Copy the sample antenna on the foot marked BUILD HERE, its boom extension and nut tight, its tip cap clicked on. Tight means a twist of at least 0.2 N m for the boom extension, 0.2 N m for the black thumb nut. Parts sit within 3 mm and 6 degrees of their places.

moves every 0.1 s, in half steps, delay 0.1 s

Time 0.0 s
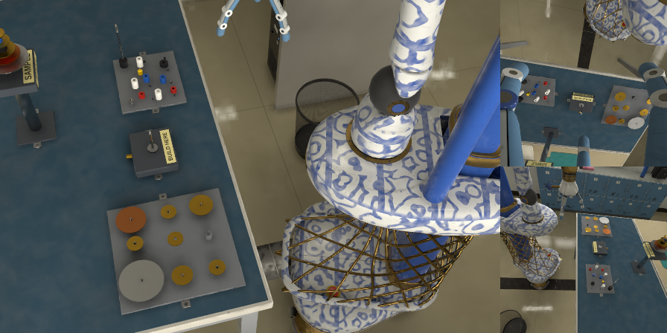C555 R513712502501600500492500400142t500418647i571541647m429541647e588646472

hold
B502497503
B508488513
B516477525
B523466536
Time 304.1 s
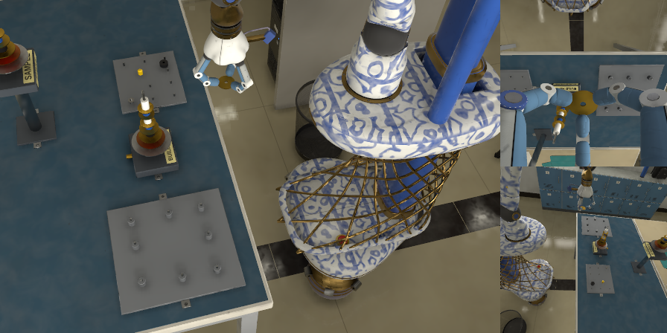C555 R498727469501600500474500403031t500476632i520509632m479511633e575652492

B502500500
B509500500
B518500501
B526500501
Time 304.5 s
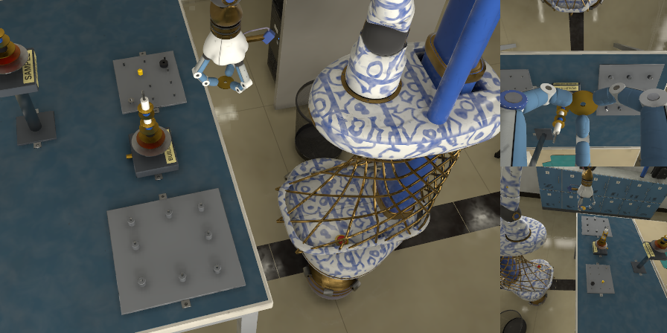C555 R497727469500600500474500403031t500476632i520509632m479511632e573652492

B532500502
B537500502
B540500502
Ri495499498 B539500501
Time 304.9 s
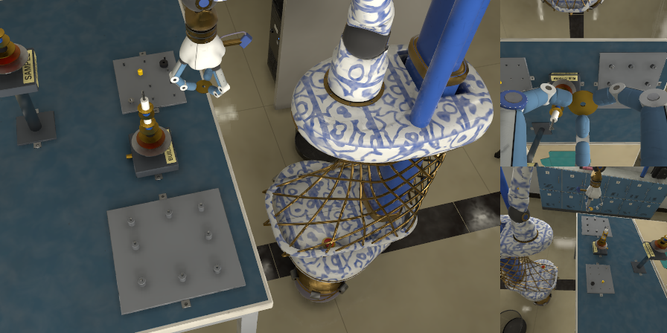C555 R484727465500600500474500403031t500476632i520509632m479511632e560652488

B536500501
B531500502
B524500502
B515500501
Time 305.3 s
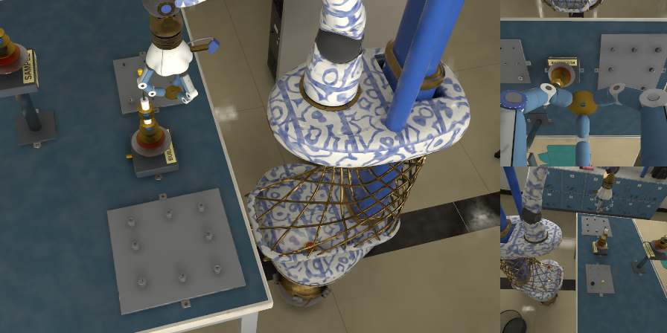C555 R469727461501600500475500403031t500476632i520509632m479511632e545652484

R504498502
hold
hold
Rt500502499i495500499m506498497
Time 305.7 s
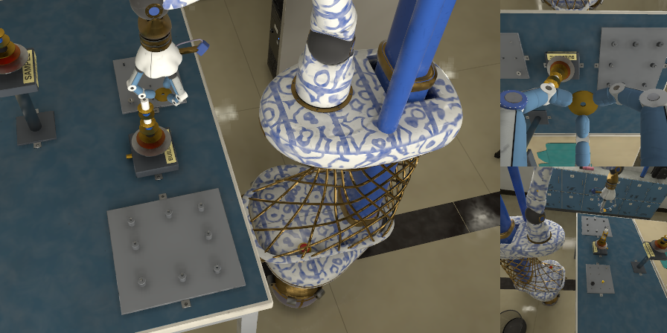C555 R465727459501600500475500403031t500476632i520509632m479511632e541652483

hold
hold
R490502513
R475506528
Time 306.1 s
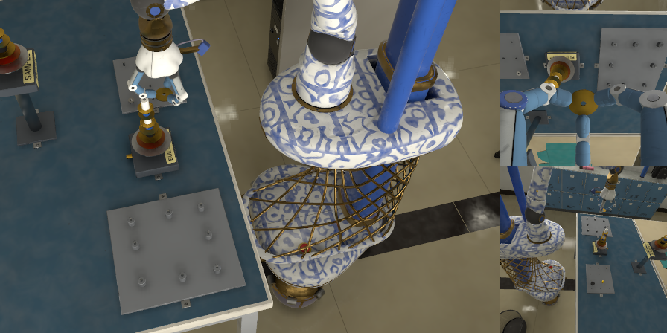C555 R465727459501600500475500403030t500476632i520511633m479511632e542652483

R458508547
R449510559i496497497
R449510559
R457512549501500503500
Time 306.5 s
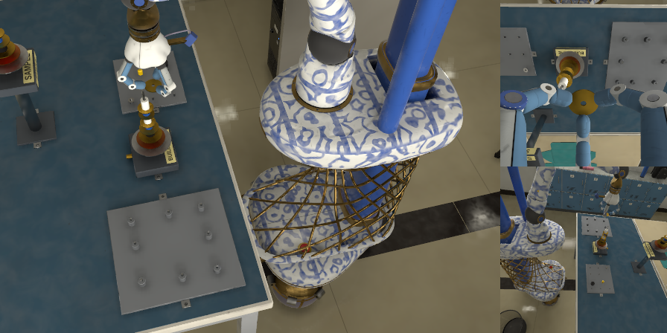C555 R457729469501600500475500403030t500476632i520511633m480511632e536653482

R473516532
R487518516
R495512507
R499504502
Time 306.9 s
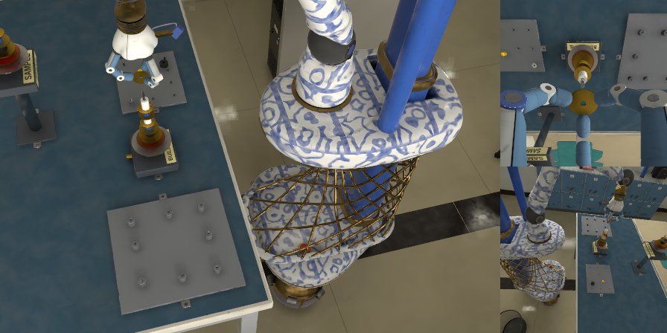C555 R451731476500600500475500403030t500476632i520511633m480511632e530655481

hold
hold
R498514499
R498530499
